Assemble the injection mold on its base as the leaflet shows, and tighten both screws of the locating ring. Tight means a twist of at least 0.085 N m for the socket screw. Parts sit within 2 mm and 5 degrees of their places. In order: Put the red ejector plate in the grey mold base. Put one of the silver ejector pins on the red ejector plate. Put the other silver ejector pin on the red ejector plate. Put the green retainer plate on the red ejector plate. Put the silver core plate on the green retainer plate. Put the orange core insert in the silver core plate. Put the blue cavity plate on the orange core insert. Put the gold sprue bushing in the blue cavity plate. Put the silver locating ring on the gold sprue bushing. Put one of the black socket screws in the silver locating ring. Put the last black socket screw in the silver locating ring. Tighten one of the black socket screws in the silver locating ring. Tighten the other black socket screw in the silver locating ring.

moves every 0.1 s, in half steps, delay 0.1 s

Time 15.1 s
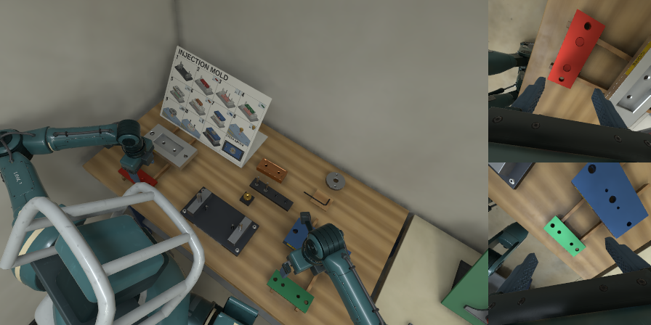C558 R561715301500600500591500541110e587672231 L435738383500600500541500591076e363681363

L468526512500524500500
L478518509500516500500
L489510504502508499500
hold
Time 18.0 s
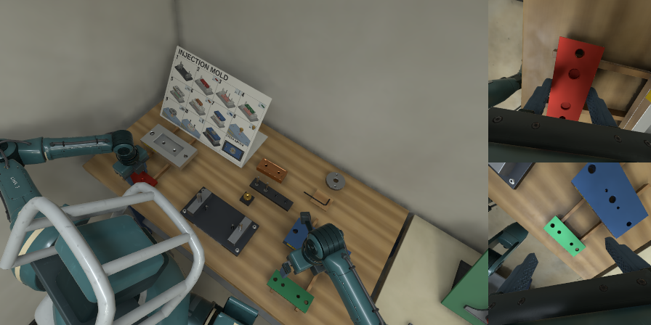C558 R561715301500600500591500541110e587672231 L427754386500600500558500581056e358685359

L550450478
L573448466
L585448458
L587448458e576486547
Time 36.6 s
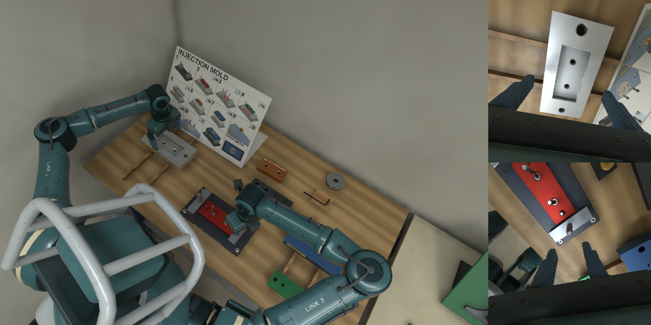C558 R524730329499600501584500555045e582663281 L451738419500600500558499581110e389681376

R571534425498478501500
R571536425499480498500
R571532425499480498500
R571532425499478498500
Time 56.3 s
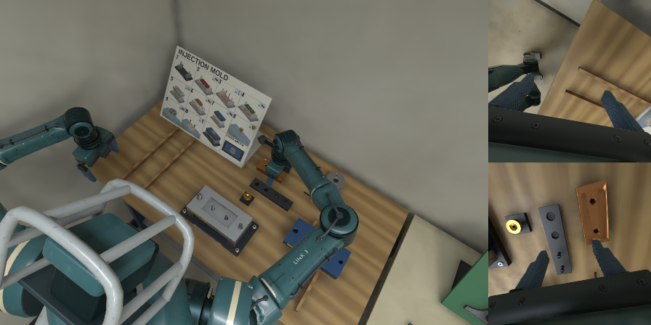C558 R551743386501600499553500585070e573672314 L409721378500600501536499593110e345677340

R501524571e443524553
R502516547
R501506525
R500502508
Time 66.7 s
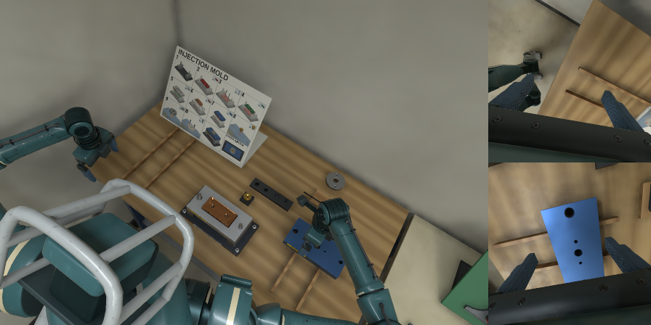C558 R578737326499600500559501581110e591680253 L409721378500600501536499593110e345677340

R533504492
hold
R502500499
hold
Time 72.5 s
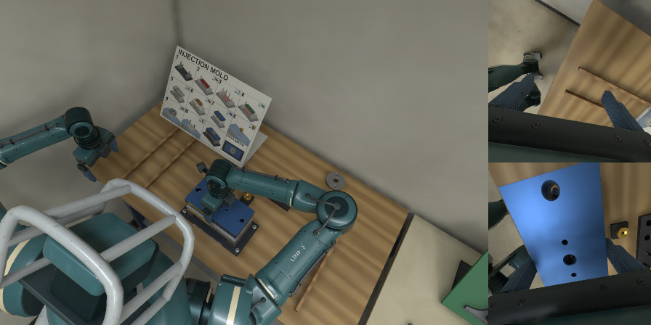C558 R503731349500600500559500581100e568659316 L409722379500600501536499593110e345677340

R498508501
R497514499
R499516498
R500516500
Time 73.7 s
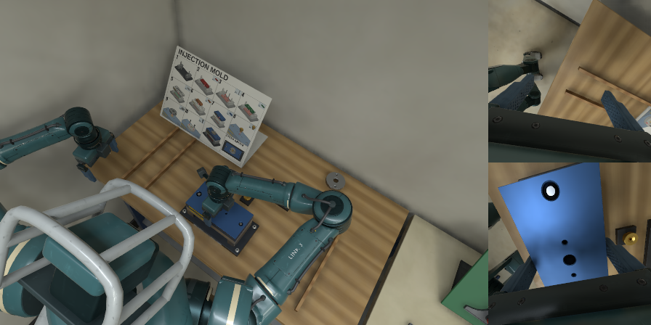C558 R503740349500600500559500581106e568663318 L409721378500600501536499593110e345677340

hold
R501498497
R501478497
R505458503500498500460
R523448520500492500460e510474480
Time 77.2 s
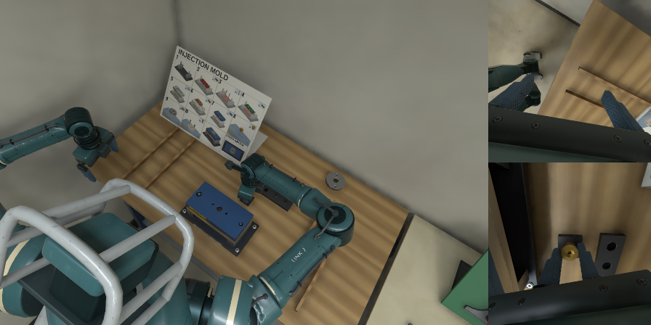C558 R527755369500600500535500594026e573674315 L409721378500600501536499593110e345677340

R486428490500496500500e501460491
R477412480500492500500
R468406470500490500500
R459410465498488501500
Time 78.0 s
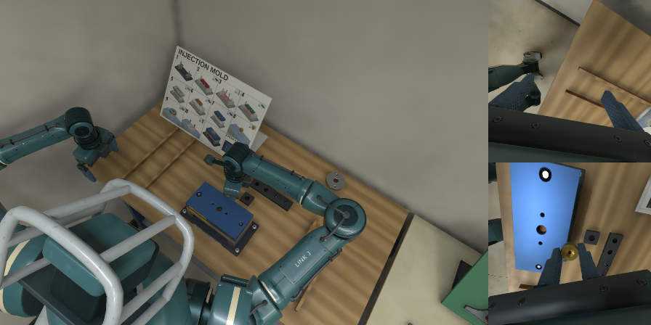C558 R512724356500600500519500598026e572659311 L409722378500600501536499593110e345677340

R451512459498486501500
R474522479498492501500
R491516492
R497506499
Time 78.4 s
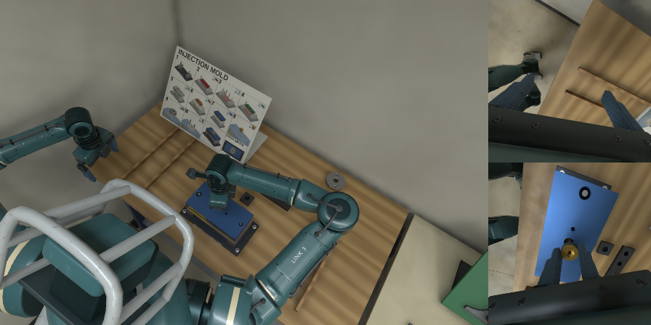C558 R503727349500600499510501600026e568658315 L409721378500600501536499593110e345677340

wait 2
R500502500
R499506498
R499512498
R500516500
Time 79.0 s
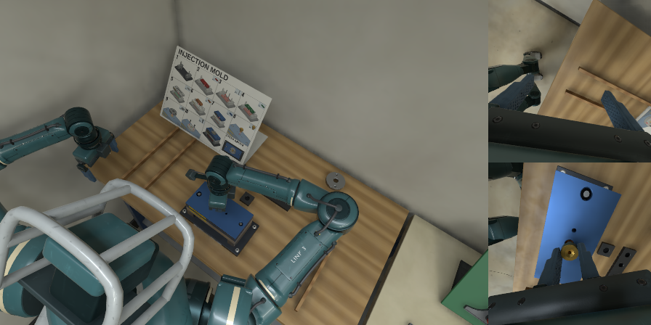C558 R503728349500600500510500600026e568659315 L409721378500600501536499593110e345677340

R500518500
R500518500
R500516500
R498514501
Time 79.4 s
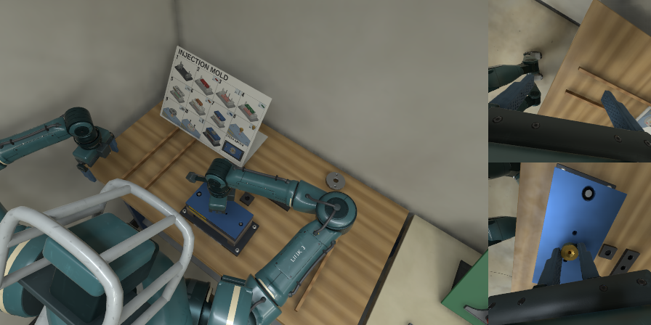C558 R503731349500600500510500600026e568661316 L409721378500600501536499593110e345677340

R498508501
R500502500
hold
hold
R500502500500500500512
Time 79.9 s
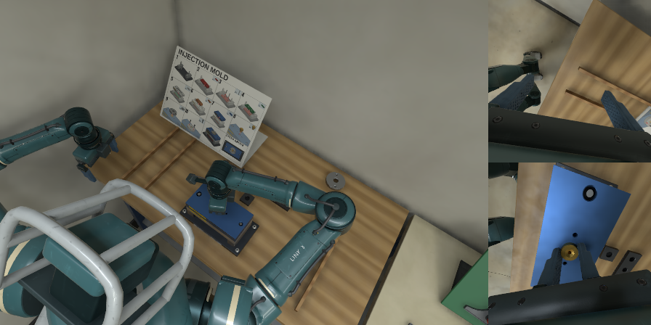C558 R503733349500600500510500600026e568662316 L409721378500600501536499593110e345677340

hold
hold
hold
R500488500
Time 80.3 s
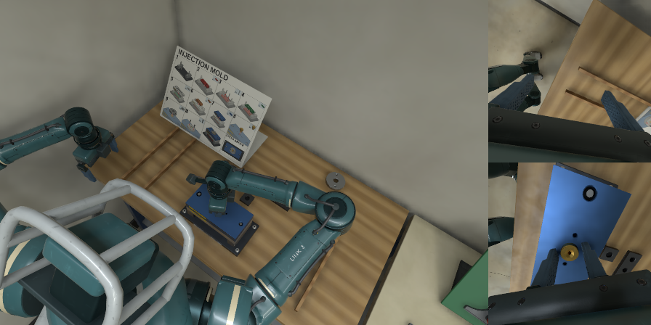C558 R503733349500600500510500600038e568662316 L409721378500600501536499593110e345677340

R503468501
R524462509501496497540e511480482
R559472521500488494540e522486470
R587488531500482492540e532500463
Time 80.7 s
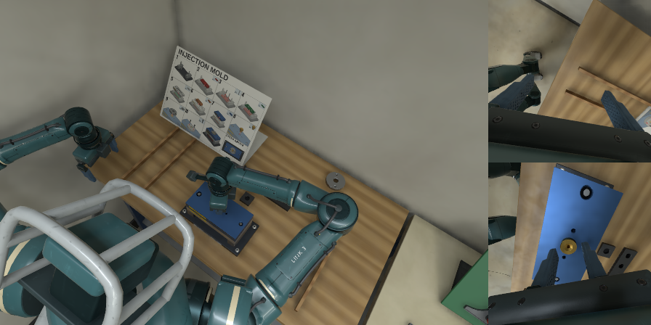C558 R504728350501600500509500600040e569659315 L409721378500600501536499593110e345677340

R599502536499480490540e533510465
R600510538501480489536e528512468
R602514537500478487500
R602516539502478487500
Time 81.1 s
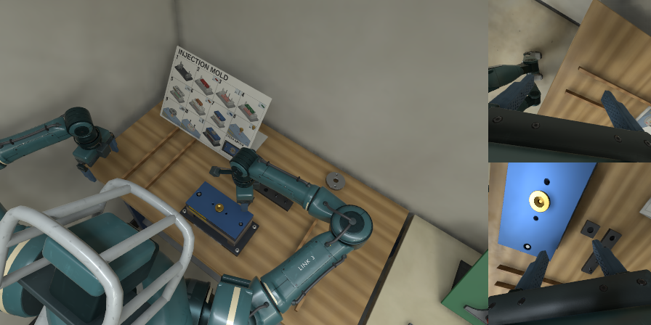C558 R525728357507600500495500600076e576661307 L409721378500600501536499593110e345677340

R602520537503480489500
R600524538503480489500
R598526538503480489500e510510486
R601526540503480489500
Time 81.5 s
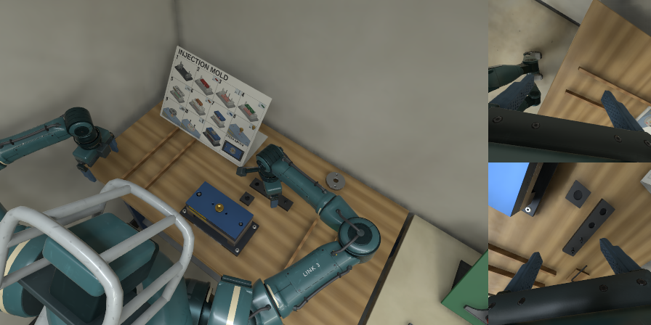C558 R547732365515599503479500598094e580665302 L409721378500600501536499593110e345677340

R599524540505480490500
R598524538505478490500
R598524538505480490500
R596524539505480490500
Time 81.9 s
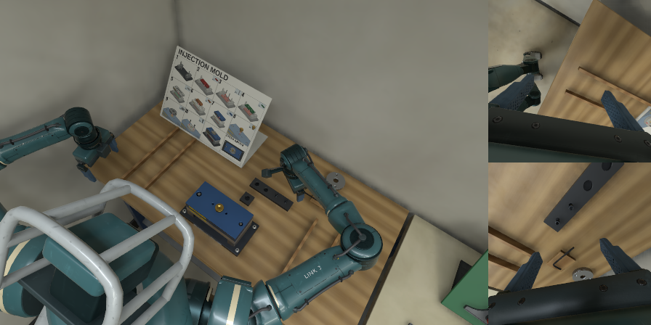C558 R568737373522597508464500593094e582668299 L409721378500600501536499593110e345677340

R599526540505480490500e499512504
R599526540507478489500
R597524543507478489500
R595524541508480491500
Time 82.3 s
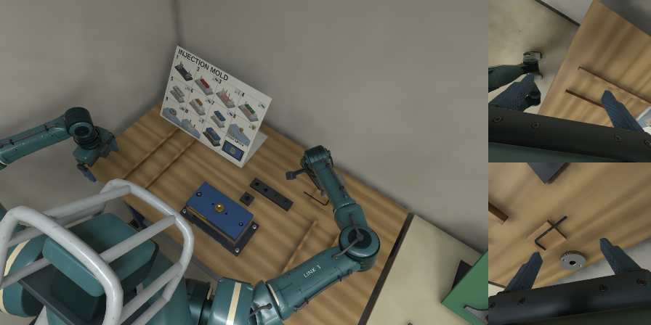C558 R590743381527595515450501587094e582671300 L409721378500600501536499593110e345677340

R588522539508482491500
R573518532506484492500
R551514524505488494500
R528508516
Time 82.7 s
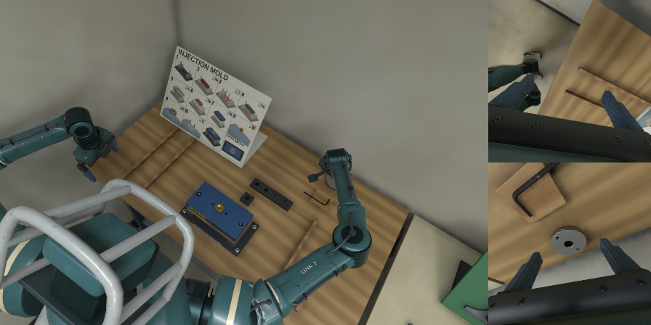C558 R609748388530593522439501579094e581677304 L409721378500600501536499593110e345677340

R509502508504498499500
hold
hold
R501500502500500500500
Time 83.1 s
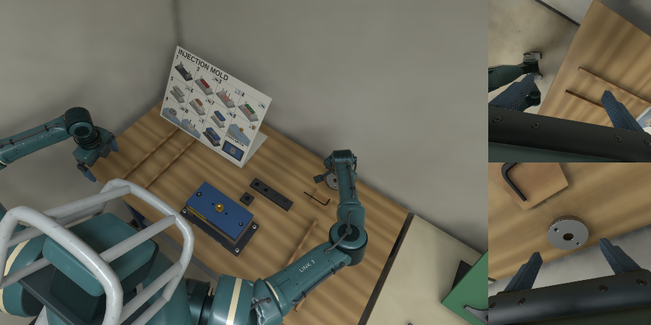C558 R613749390531592525436500577094e580679305 L409721378500600501536499593110e345677340

hold
hold
R498512501
R498526501
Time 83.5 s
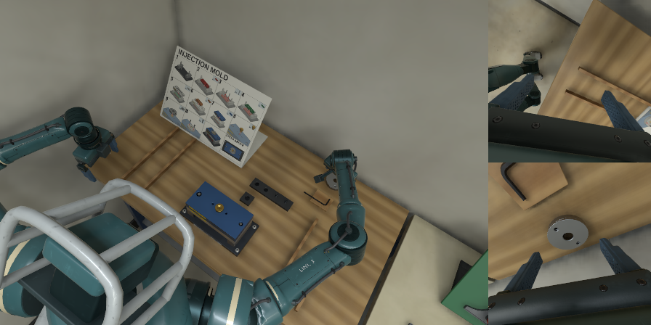C558 R613749390531592525436500577094e580679305 L409721378500600501536499593110e345677340

R500536500
R500538500
R502532499e494508508
R500524500
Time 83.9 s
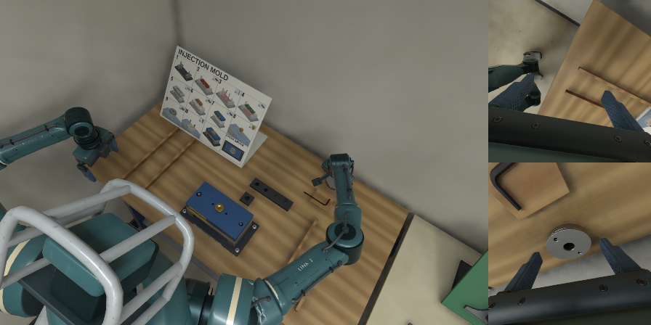C558 R613755390531592525436500577094e579682307 L409721378500600501536499593110e345677340

R500512500
hold
hold
hold
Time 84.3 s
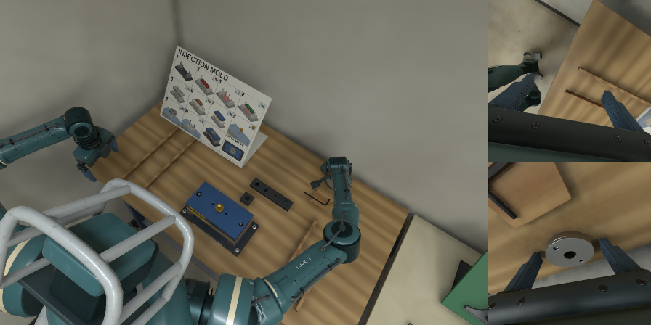C558 R613759390531592525436500577094e578683308 L409721378500600501536499593110e345677340

R500500500500500500460
R500500500500500500460
R500500500500500500460
R500500500500500500460
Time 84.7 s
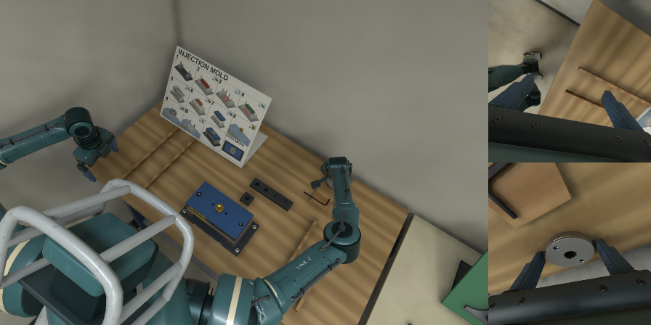C558 R613759390531592525436500577079e578683308 L409721378500600501536499593110e345677340

R500500500500500500460
R500500500500500500490
R500500500500500500490
R500500500500500500490
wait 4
R496478499500498500500
R486458494500496500500
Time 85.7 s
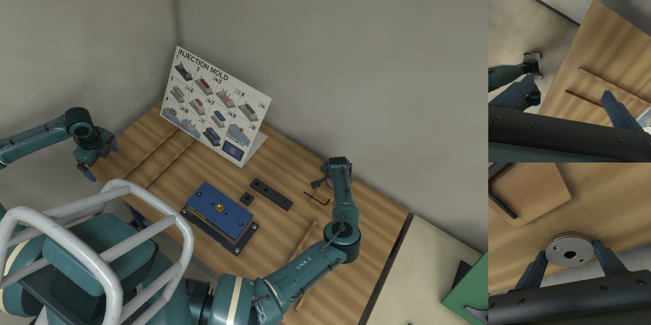C558 R613759390531592525436501577073e578683308 L409721378500600501536499593110e345677340

R458444486500486500500
R428446472500476500500
R410454467500472500500
R403464464500470500500
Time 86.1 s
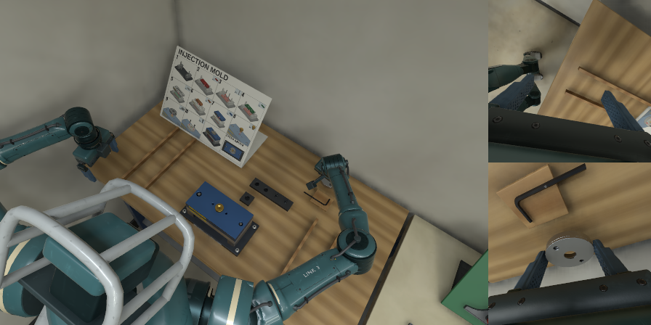C558 R604749387528592528429501570073e583677300 L409721379500600501536499593110e345677340

R398468463501468502500e517476455
R398468463501466502500
R398468463500468500500
R398468461500468500500
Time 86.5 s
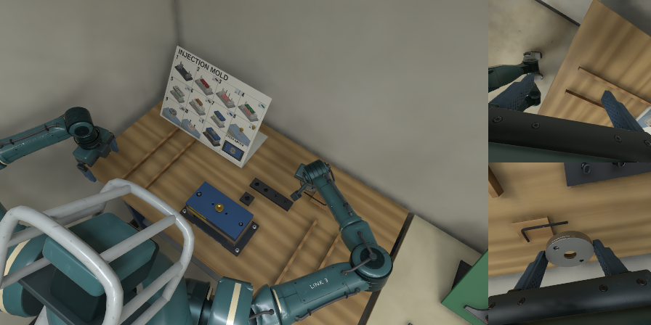C558 R580742378519592534413500549073e587672290 L409721378500600501536499593110e345677340

R400468462500468500500
R398468463500466500500
R398468463500466500500
R400468462499468503500e496482501
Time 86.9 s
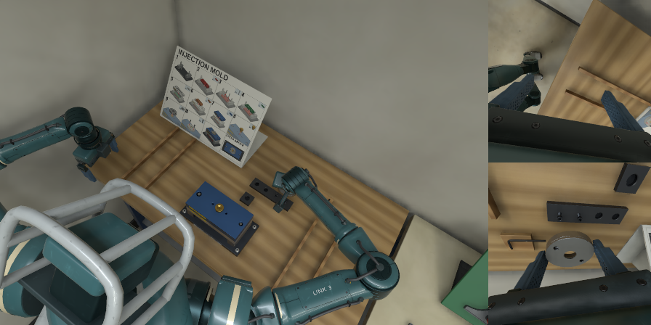C558 R559735370511592538404501527073e588671285 L409721378500600501536499593110e345677340

R398468461499468503500
R398470461500468500500
R395472460500466500500
R395476460500466500500
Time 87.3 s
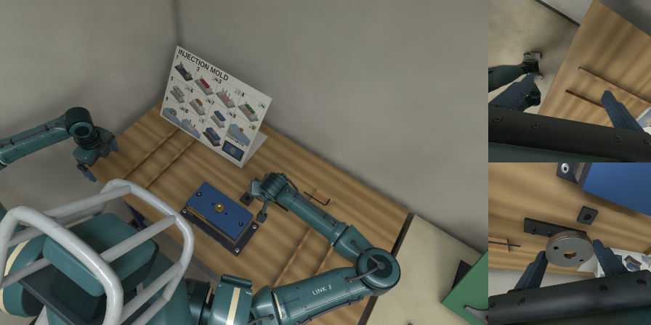C558 R537729362502592539400500504073e588667286 L409721378500600501536499593110e345677340

R397482459500466500500e480478538
R397486459501466502500e477474541
R402488462501468502500
R411492465498472501500
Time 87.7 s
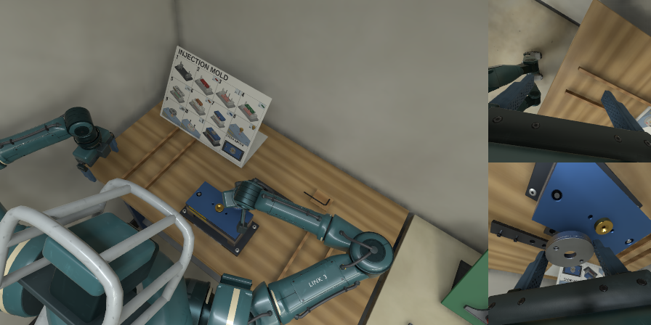C558 R515725353492592538402500479073e584663294 L409721378500600501536499593110e345677340

R440504475498480501500
R466514486501490502500
R487512493501496502500
hold
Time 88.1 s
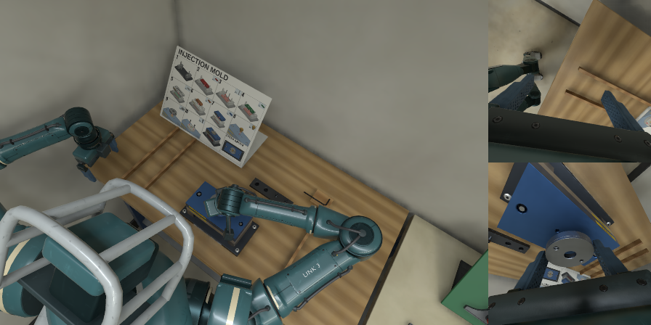C558 R503727349487592536406499467073e579661302 L409721378500600501536499593110e345677340

hold
R500500500502500499500
R500506500
R498512501
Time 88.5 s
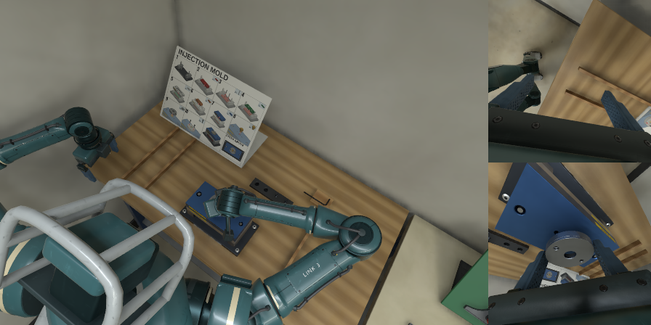C558 R503728349487592537406500466073e579661302 L409721378500600501536499593110e345677340

R498516501
R500516500
R501514497
R500508500
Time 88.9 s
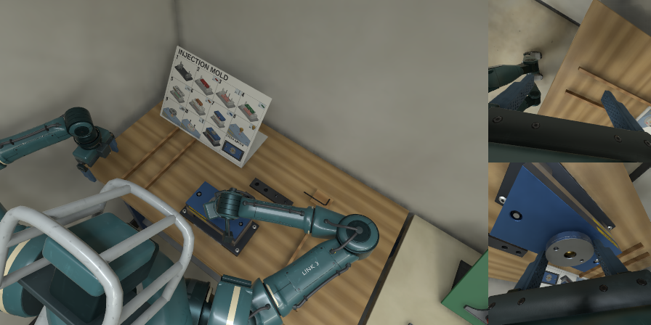C558 R503731349487592537406500466073e579663304 L409721378500600501536499593110e345677340

R500500500
hold
hold
R500502500500502500512
hold
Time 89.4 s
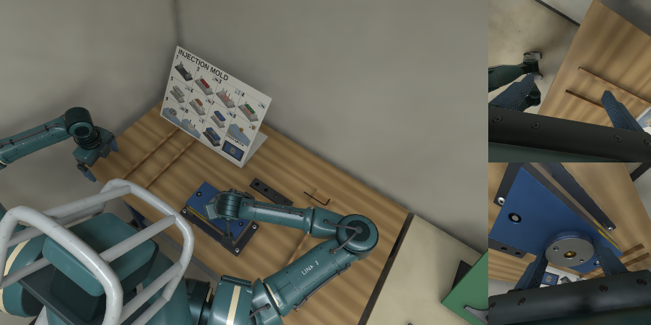C558 R503732349487592537406500466074e579664304 L409721378500600501536499593110e345677340

hold
hold
R502490499
R504470501
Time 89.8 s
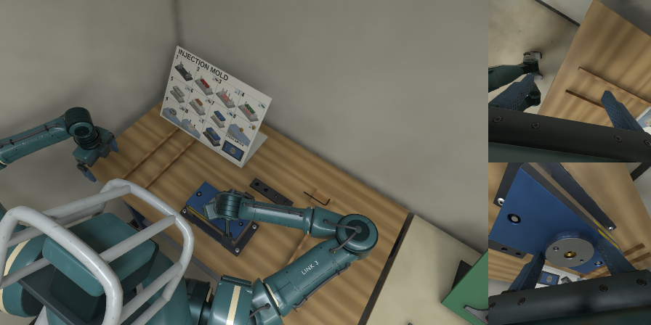C558 R503732349487592537406500467085e579664304 L409721378500600501536499593110e345677340

R520460510495508497460
R546466521491518497460
R566478530486524496460e511488474
R576492535484528497460e507494481
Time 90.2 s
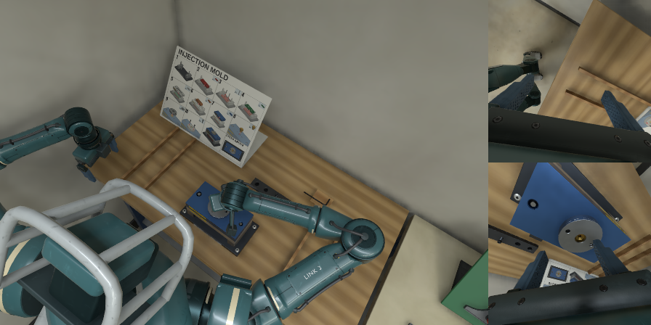C558 R509725352491594534403500475069e580661301 L409722378500600501536499593110e345677340

R577504537482530497465
R578514536482532497500
R578526534483530499500
R577540537483530499500
